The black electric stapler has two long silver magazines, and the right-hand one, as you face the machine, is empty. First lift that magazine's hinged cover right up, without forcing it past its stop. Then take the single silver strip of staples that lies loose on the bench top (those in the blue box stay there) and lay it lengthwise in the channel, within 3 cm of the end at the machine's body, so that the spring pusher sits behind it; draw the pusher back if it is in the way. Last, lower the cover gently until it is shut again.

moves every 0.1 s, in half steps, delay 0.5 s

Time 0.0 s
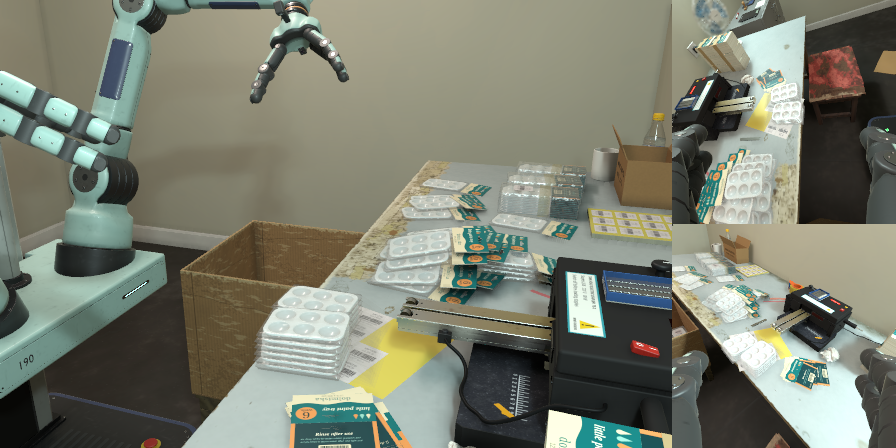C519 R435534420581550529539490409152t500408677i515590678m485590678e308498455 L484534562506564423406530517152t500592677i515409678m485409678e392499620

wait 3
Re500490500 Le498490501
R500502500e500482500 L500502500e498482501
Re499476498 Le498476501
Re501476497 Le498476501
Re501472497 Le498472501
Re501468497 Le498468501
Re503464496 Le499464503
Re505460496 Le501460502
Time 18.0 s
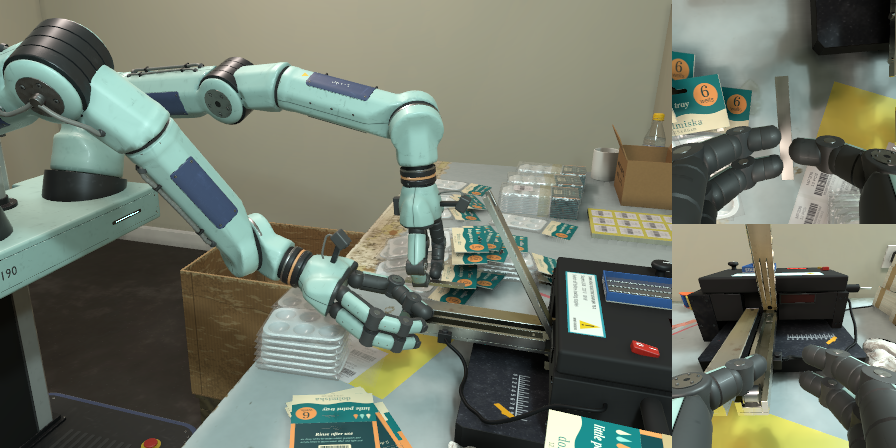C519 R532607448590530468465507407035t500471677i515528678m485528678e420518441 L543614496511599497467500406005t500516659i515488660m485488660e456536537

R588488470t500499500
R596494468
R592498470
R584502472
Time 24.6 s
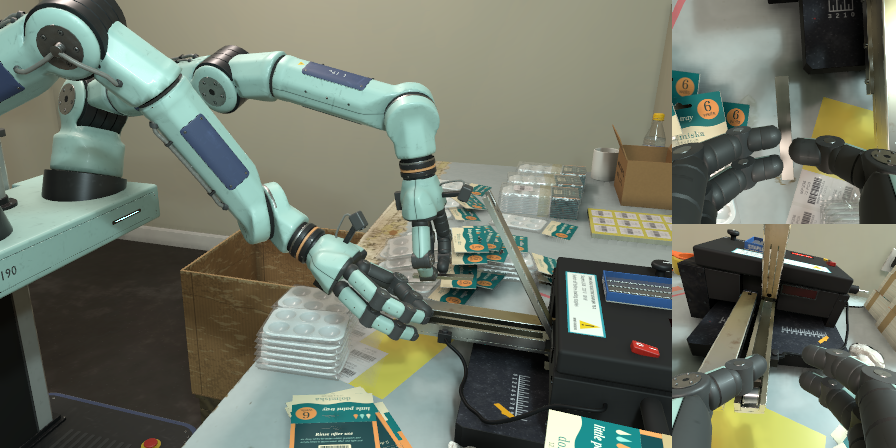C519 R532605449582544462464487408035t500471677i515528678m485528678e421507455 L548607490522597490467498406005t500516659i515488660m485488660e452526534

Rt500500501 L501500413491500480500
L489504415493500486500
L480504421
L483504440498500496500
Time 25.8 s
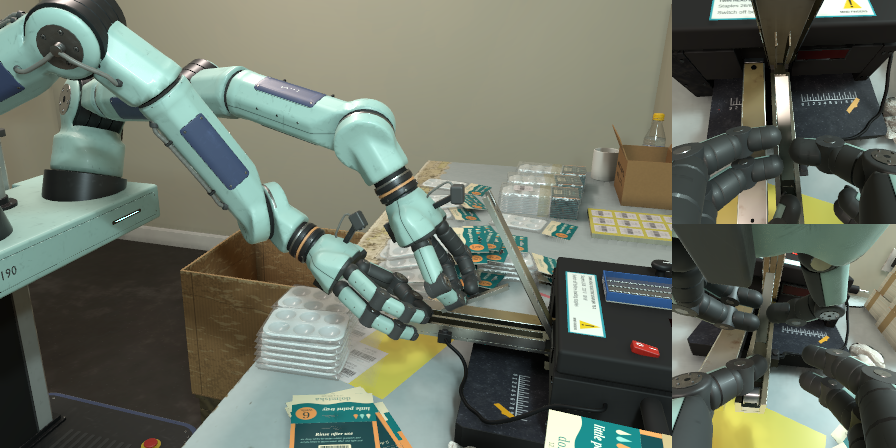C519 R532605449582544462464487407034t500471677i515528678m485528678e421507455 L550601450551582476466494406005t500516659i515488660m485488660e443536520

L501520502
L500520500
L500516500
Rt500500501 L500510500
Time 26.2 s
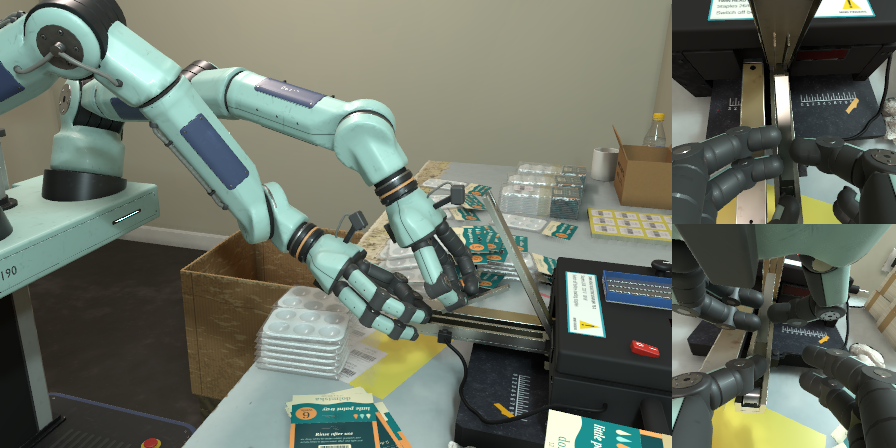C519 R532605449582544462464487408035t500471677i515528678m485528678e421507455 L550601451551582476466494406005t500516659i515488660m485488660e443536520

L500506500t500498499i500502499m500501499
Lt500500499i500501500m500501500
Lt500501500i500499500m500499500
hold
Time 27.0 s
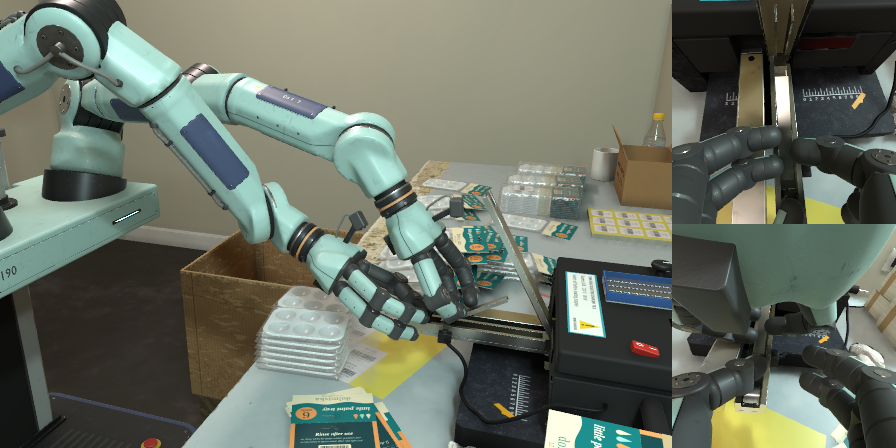C519 R532605449582544462464487408034t500471677i515528678m485528678e421507455 L550606451551582476466494406006t500517659i515488660m485488660e443537520

hold
hold
L500498500
L500494500
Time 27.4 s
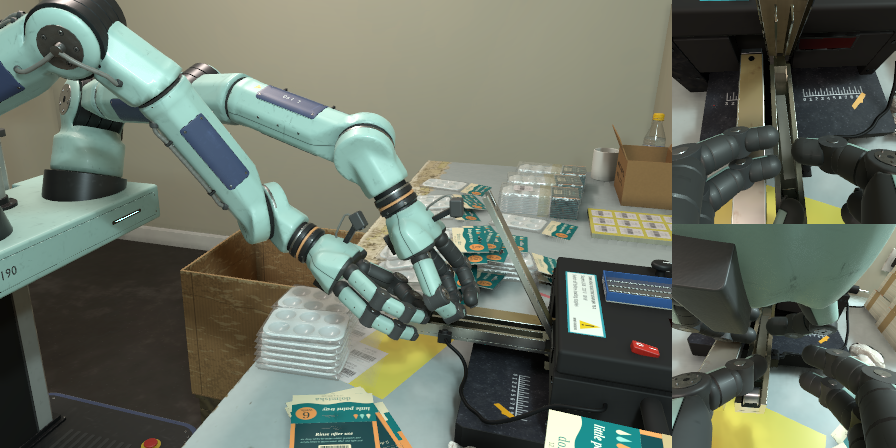C519 R532605449582544462464487408034t500471677i515528678m485528678e421507455 L550606451551582476466494406014t500520659i515483660m485484660e443537520

L502488499
L502482499
L500484500
hold
hold
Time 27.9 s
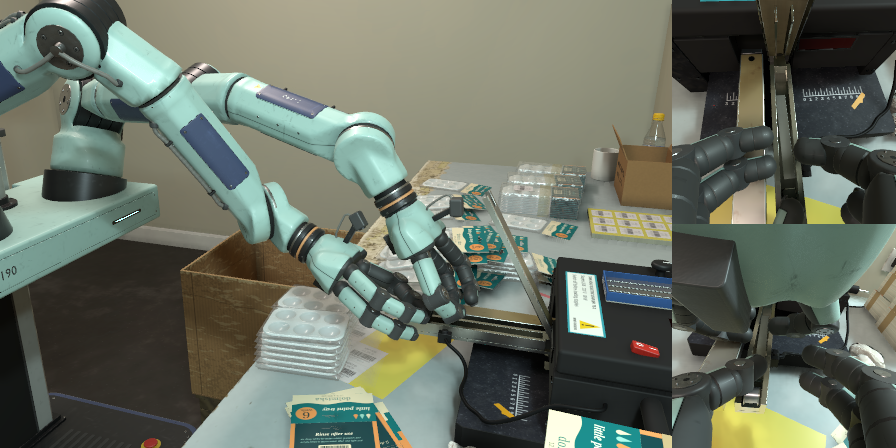C519 R532605449582544462464487408034t500471677i515528678m485528678e421507455 L550605451551582476466494406017t500520659i515481660m485481660e443537520

hold
R504512498 L513490527t500501500i500499500m500499500
R514512496 L521478554
R521512492 L523472573501502497500t500504500i500496500m500496500
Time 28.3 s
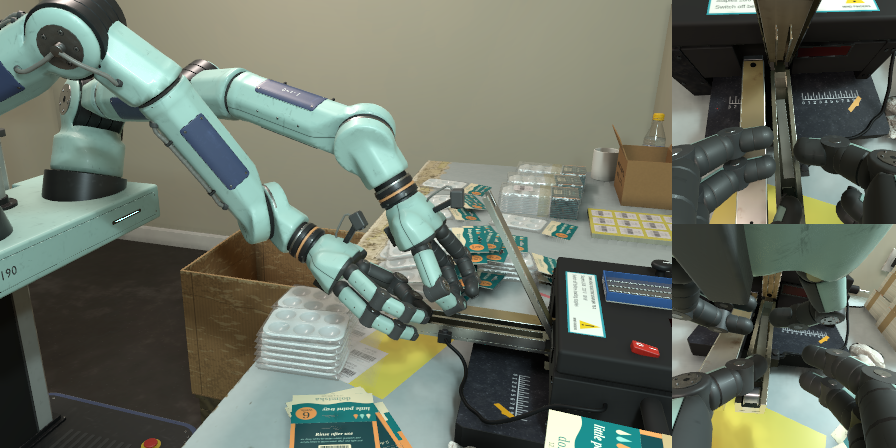C519 R532605449582544462464487408034t500471677i515528678m485528678e421507455 L550602451551582476466494406017t500520659i515481660m485481660e443536520

R524512491 L518476580502504495500t500507500i500493500m500493500
R526512490 L512478583503504492500t500510500i500490500m500490500
R526512490 L504482584503502492500i500492500m500492500
R524512491 L499482587503502492500t500499500i500501500m500501500
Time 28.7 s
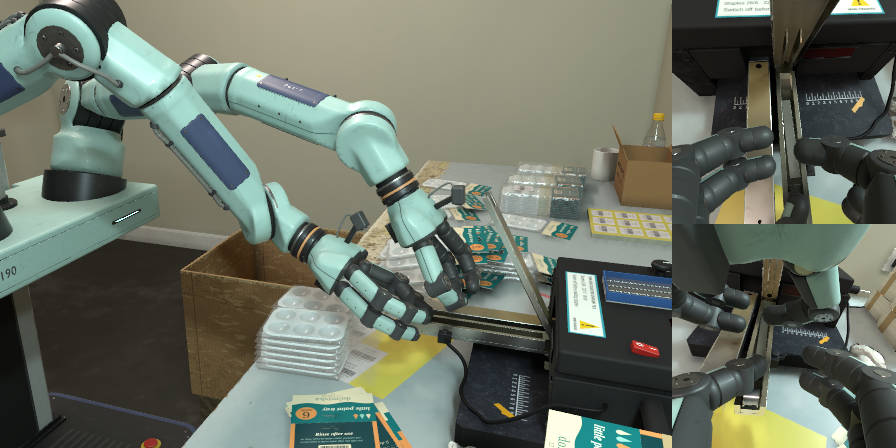C519 R533605448582544462464487407034t500471677i515528678m485528678e421508455 L552600456552582476466494406018t500521659i515481660m485481660e443529522

R523512492t500498500 L492478592503504492500t500499500i500500499m500499500
R521510492 L489474598503506492500t500503500i500497500m500497500
R516510492 L484470598499504494500t500508501i500492501m500492501
R511504495 L481466595497504495500m500493501
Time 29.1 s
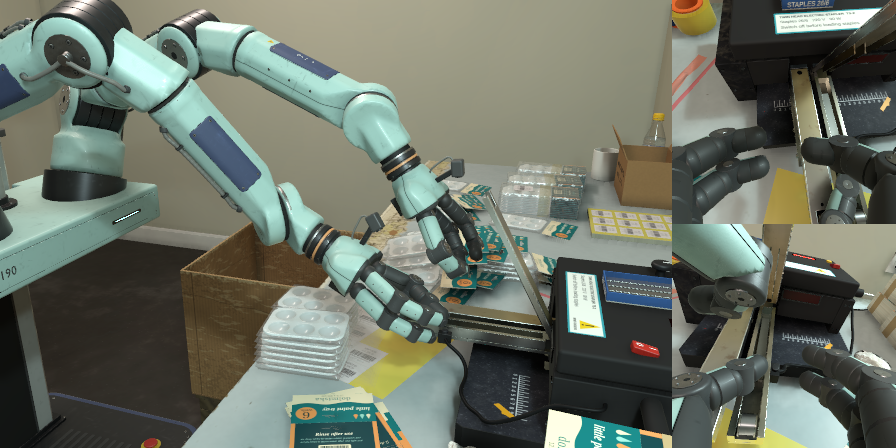C519 R539605446582544462465487407034t500472677i515528678m485528678e423511456 L555595474555580475463497407036t500530659i515472660m485472660e441510529

R505494497t500498501 L475462592497504495500i500495501
R501478497t500494501i500503500m500503500 L472460591497506495500t500502501
R492456502t500491501i500506500m500507500 L466456587497506495500
R486440502t500493500i500507500m500508500 L466456578497504495500
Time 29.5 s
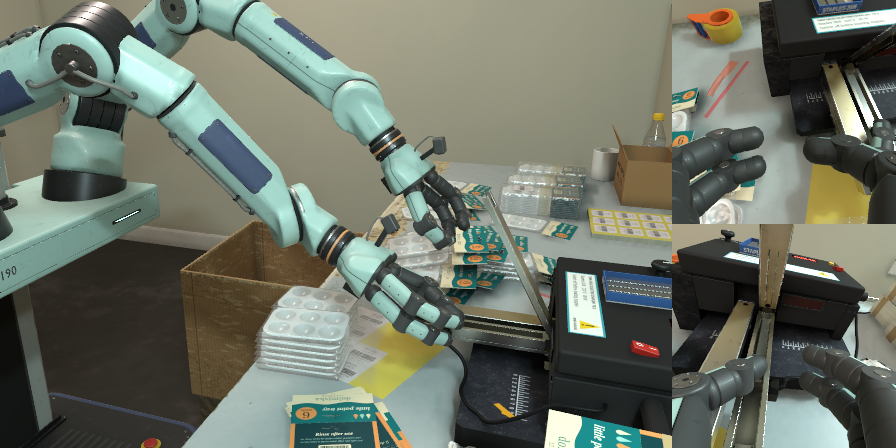C519 R544605445581544462465486407034t500471676i515528678m485528678e424513457 L552589494560576474460500408040t500532659i515470660m485469660e440493542

R486434502 L471466556498502496500
R492434502503502501500t500499500 L482482533499502498500
R503432505509504505500 L493494514
R510432511513506509500
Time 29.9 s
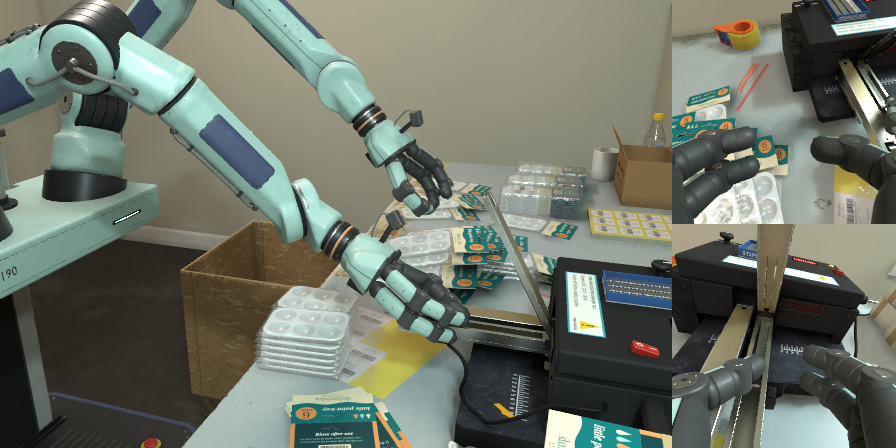C519 R544601444581545462465486407041t500466677i515530678m485530678e423510457 L546580513562572470456500410049t500537660i515465661m485465661e437478563

R517434518516506510500e485472511
R525438521518508509500e493492490 L500500500
R531442519518508509500e500510476
R532444512516506510500e505522473
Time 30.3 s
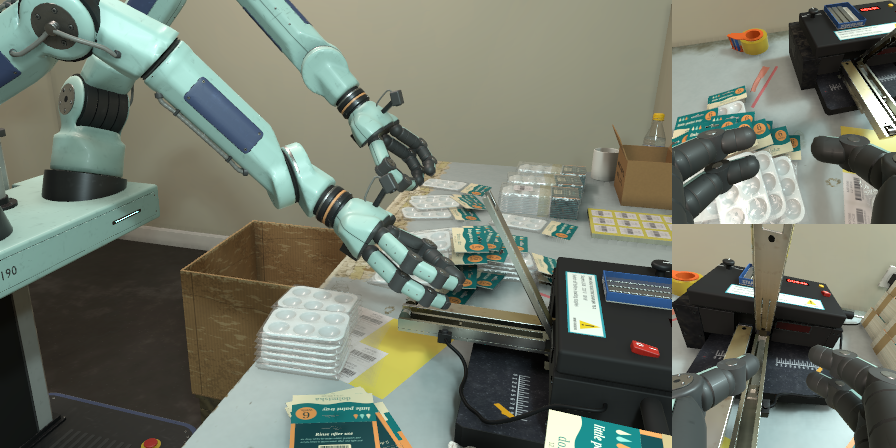C519 R542587445580546463464488408051t500463677i515535678m485536678e418499458 L542575521564570468455500411050t500537660i515465661m485465661e433473573

R538448502511502510500e513532481
R543456493508498507500
R535472490
R523484493501498502500
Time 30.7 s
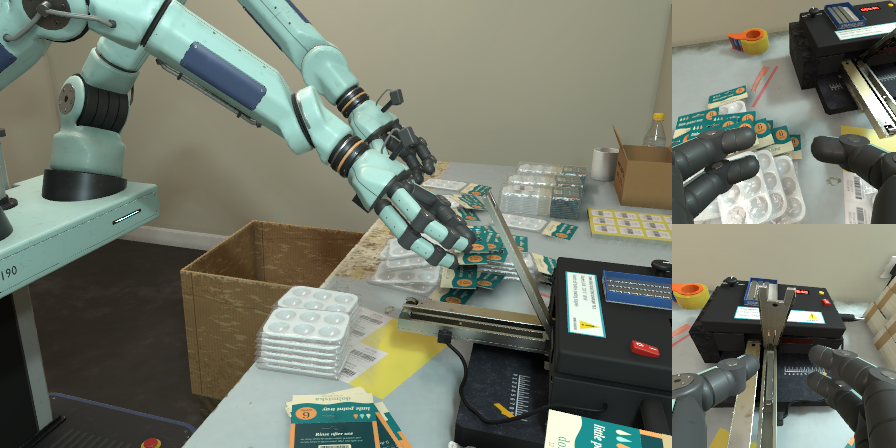C519 R547573449575556465459497409051t500463677i515535678m485536678e416496458 L542575521563571468455500411050t500537660i515465661m485465661e434472573

R512492497
hold
hold
hold
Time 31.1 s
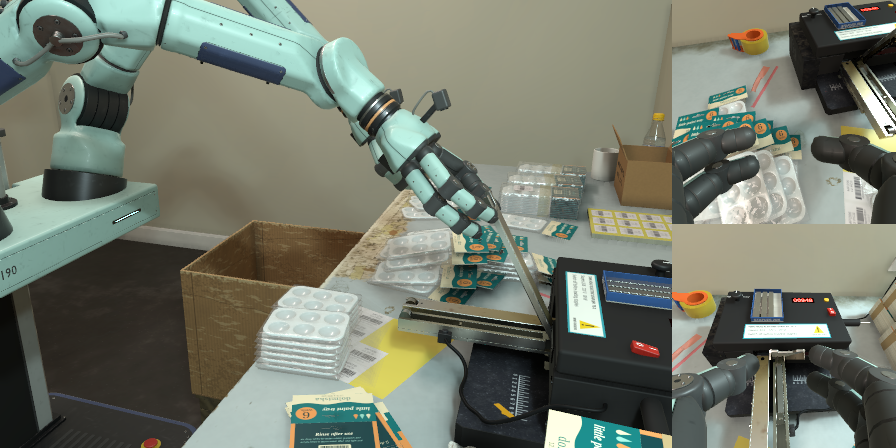C519 R555564449571563468459500409051t500463677i515535678m485536678e419503455 L542575521563571468455500411050t500537660i515465661m485465661e434472573

R502498508
R506500517
R507502525
R504504527
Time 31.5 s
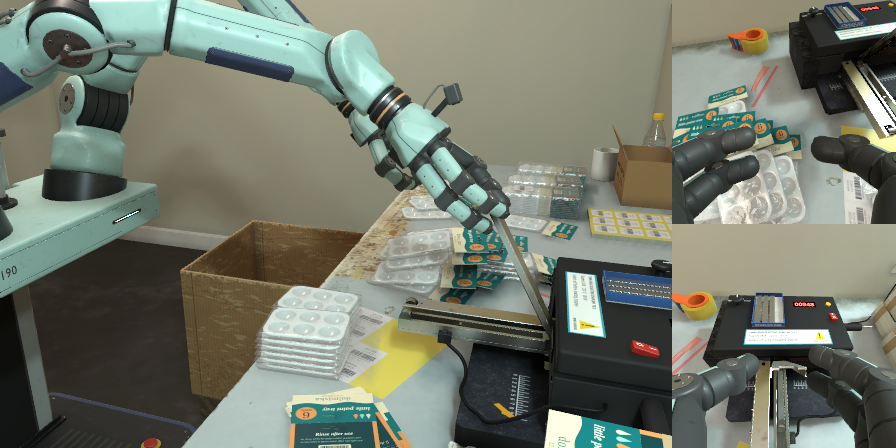C519 R556563448571563469460500409051t500463677i515535678m485536678e420505456 L542575521563571468455500411050t500537660i515465661m485465661e434472573

R495508522501502497500
R484514518503502496500
R473522513506504495500
R463530511509504491500t500502500i500498500m500498500
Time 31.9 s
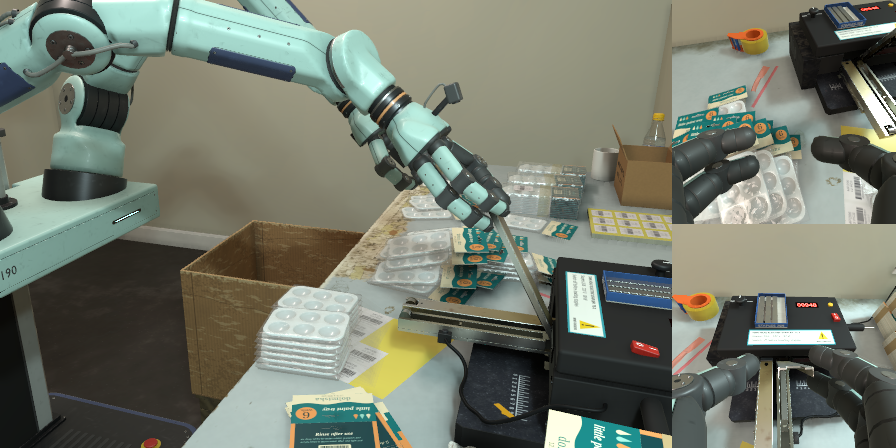C519 R557563451571563469460500409051t500463677i515535678m485536678e421506458 L542575521563571468455500411050t500537660i515465661m485465661e434472573

R457538507513502490500t500505499i500497499m500497499
R454542506515500489500t500510497i500493498m500492498
R457548503518498491500t500518495i500487497m500486497
R460550499519496493500t500518495i500486497m500485497
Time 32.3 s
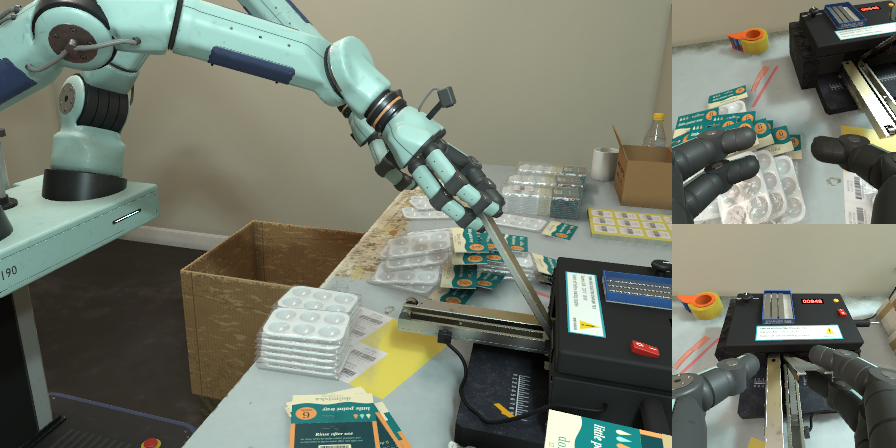C519 R554566455572562469458503409051t500463677i515535678m485536678e420502459 L542575521563571468455500411050t500537660i515465661m485465661e434472573

R464550495518494496500t500518494i500484496m500484496
R470550492518494496500t500513496i500487497m500487497
R473548490521492497500t500507499i500492499m500492499
R476546487522490499500t500486507i500509505m500508505
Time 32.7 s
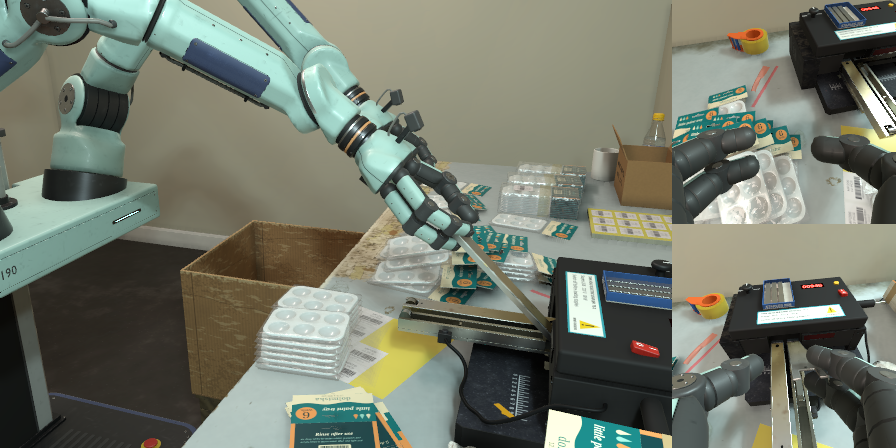C519 R545575457577559475459516410034t500473674i515529676m485528677e414495455 L542575521563571468455500411050t500537660i515465661m485465661e434472573

R480542481519490498500t500487507i500510505m500510505
R484540476515490499500t500494503i500505502m500505502
R488536479515492499500t500497501i500502501m500503501
R489528481515494499500t500499501
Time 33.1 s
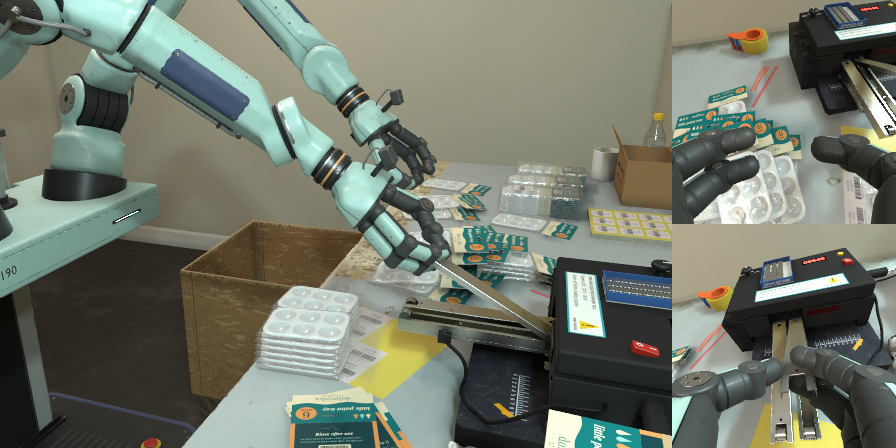C519 R539586456580559486463529412000t500490670i515513673m485512673e411497445 L542575521563571468455500411050t500537660i515465661m485465661e434472573

R491526485509494500500t500498501
R495524489504496503500
R498522496
R500520500
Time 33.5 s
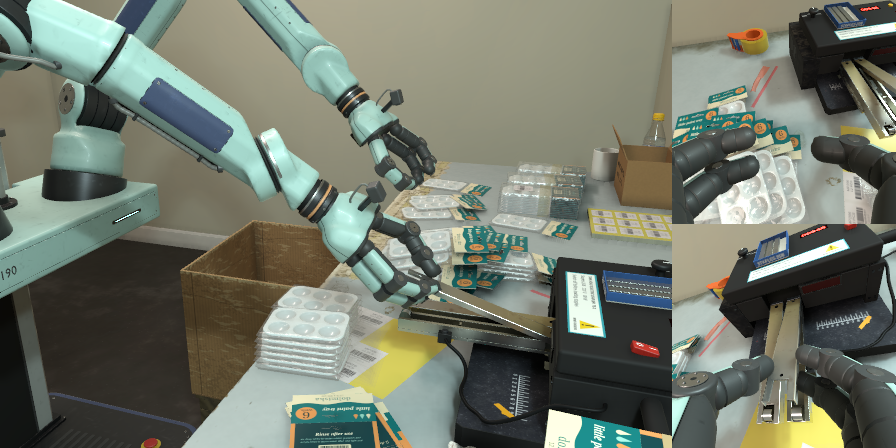C519 R535594452580559499469540414019t500479675i515521677m485520677e408504432 L542575521563571468455500411050t500537660i515465661m485465661e434472573

R499518498
R500516500
R500514500
R500512500
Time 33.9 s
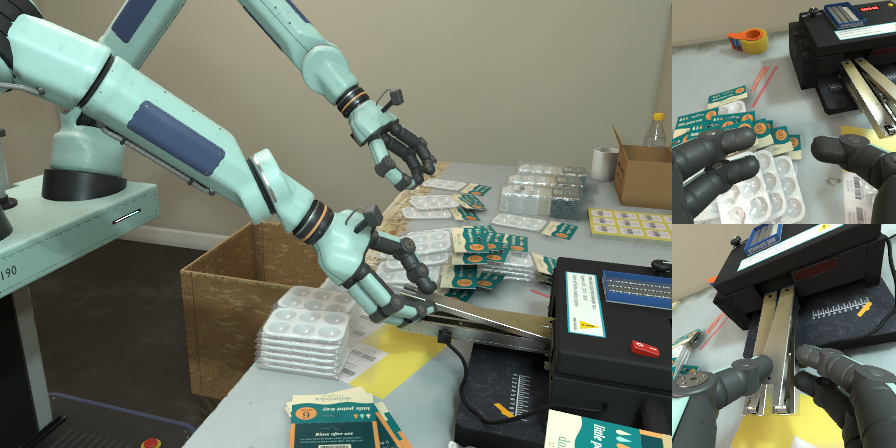C519 R534600450580560504471544415022t500477677i515522678m485521678e407508427 L542575521563571468455500411050t500537660i515465661m485465661e434472573

R500512500
R500512500
R502512499
R502510499
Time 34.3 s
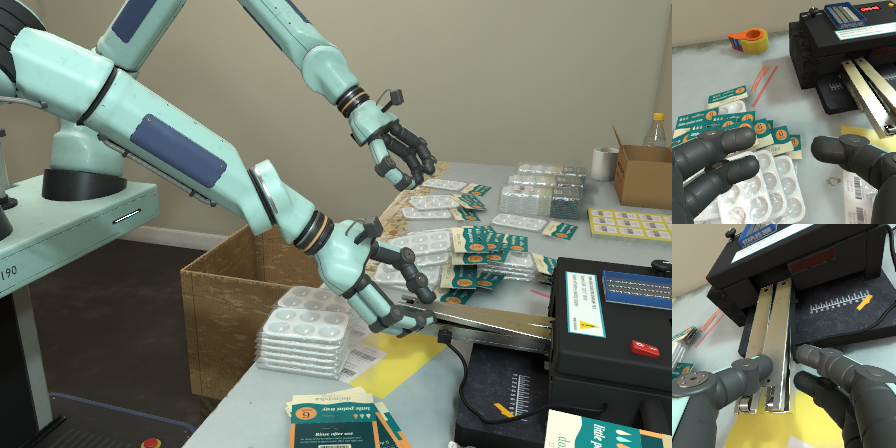C519 R534603450580560504471544415022t500477677i515522678m485521678e408511426 L542575521563571468455500411050t500537660i515465661m485465661e434472573

R500506500
hold
hold
R497488504499498498500t500496500i500504500m500504500
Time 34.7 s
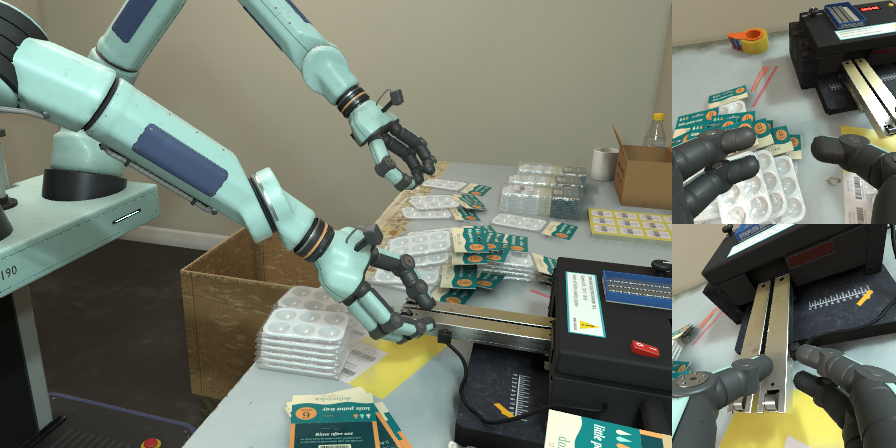C519 R534606450580560503471544415022t500477677i515522678m485521678e409514425 L542575521563571468455500411050t500537660i515465661m485465661e434472573

R493472508496494497500t500498500i500502500m500502500
R484448512493492499500t500495500i500505500m500505500
R474428515487490501500t500493500i500507500m500507500
R460420510484492503500t500490500i500510500m500510500
R450422501482498504500t500489500i500511500m500511500
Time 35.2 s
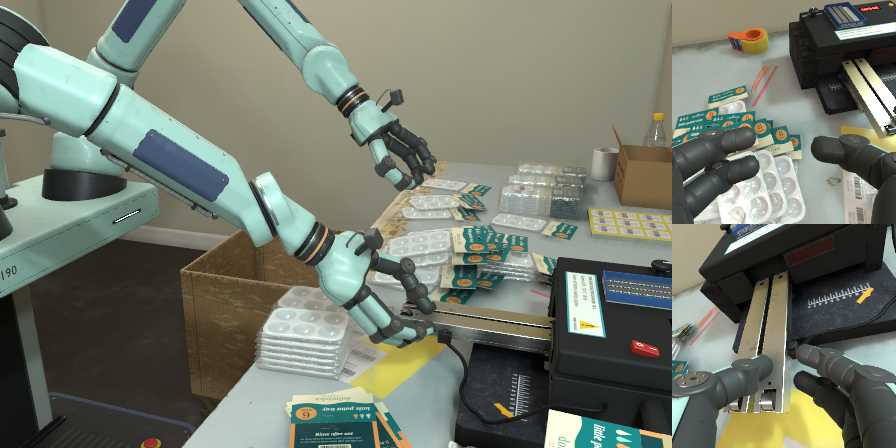C519 R534607450580560504471544415022t500477677i515522678m485522678e408514424 L542575521563571468455500411050t500537660i515465661m485465661e434472573

R444430493481500507500t500489500i500511500m500511500
R441438488482500509500
R445450486486500507500t500496500
R456466485489502505500
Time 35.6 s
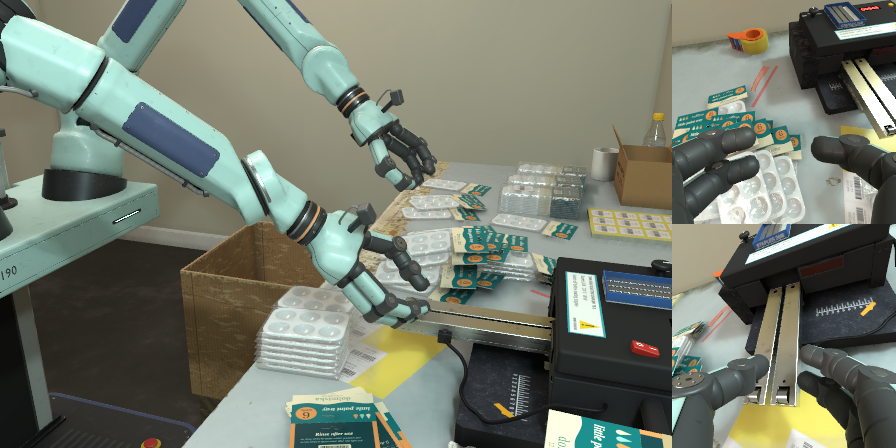C519 R530594453580560504477538410035t500470677i515528678m485528678e403500428 L542575521563571468455500411050t500537660i515465661m485465661e434472573

R473484490493502503500
hold
hold
hold
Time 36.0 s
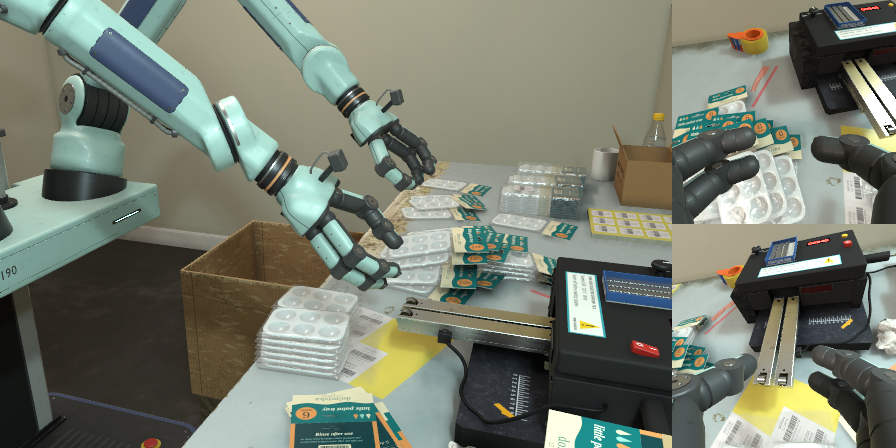C519 R518580451578563497476525406059t500459677i515540678m485539678e393482437 L542575521563571468455500411050t500537660i515465661m485465661e434472573

hold
R500500500
hold
hold
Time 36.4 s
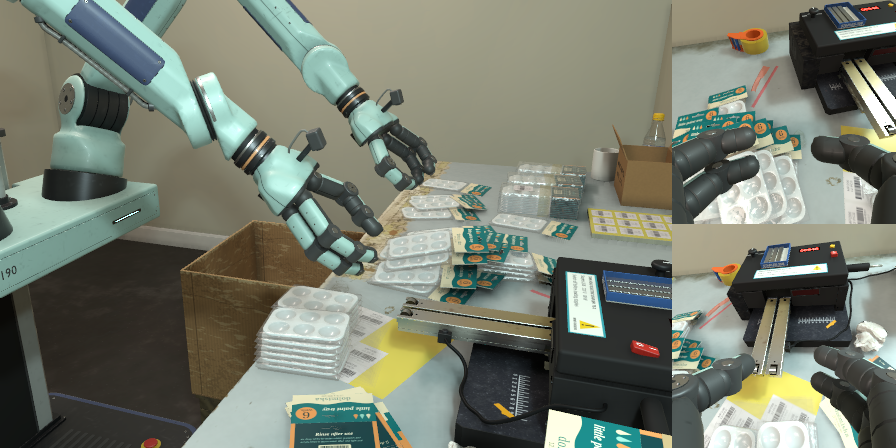C519 R513577450577564494475521405060t500458677i515540678m485540678e391478440 L542575521563571468455500411050t500537660i515465661m485465661e434472573

hold
hold
hold
hold
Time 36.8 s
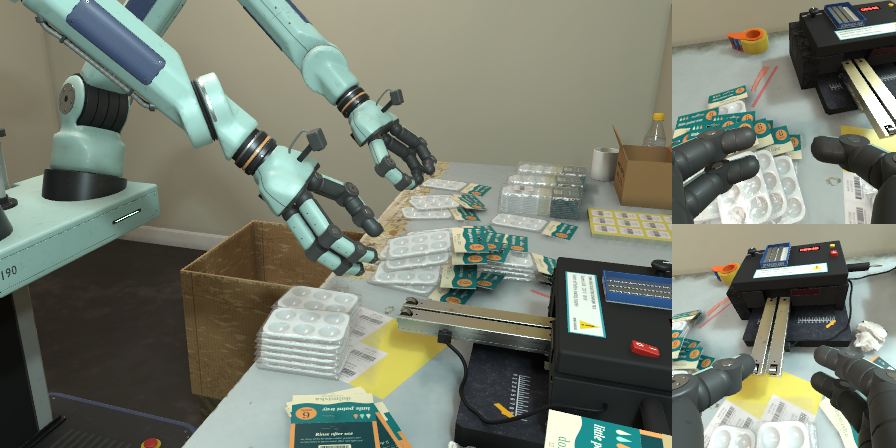C519 R513577449576564494475521405060t500458677i515540678m485540678e391478440 L542575521563571468455500411050t500537660i515465661m485465661e434472573

hold
hold
hold
hold
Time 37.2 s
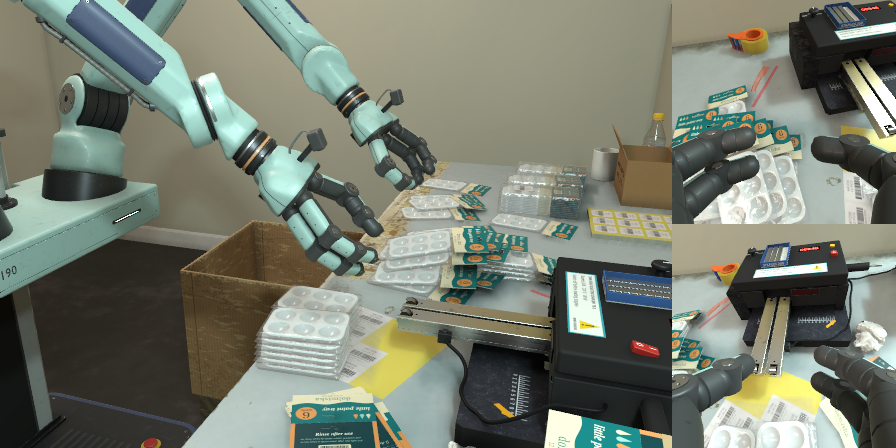C519 R513577449576564494475521405060t500458677i515540678m485540678e391478440 L542575521563571468455500411050t500537660i515465661m485465661e434472573

done
